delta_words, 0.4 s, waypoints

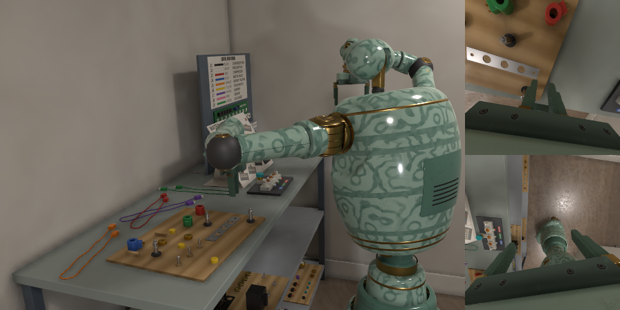R 477 205 1669, 0 100 0, 100 0 -4, 110. L -22 438 1298, 0 100 2, 36 -2 93, 22. Base. Camera 537, -1 23 97, 100 6 0

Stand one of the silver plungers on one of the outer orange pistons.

R right 0 tipaway 0 L left 63 up 3 near 131 tipnear 1 ccw 1
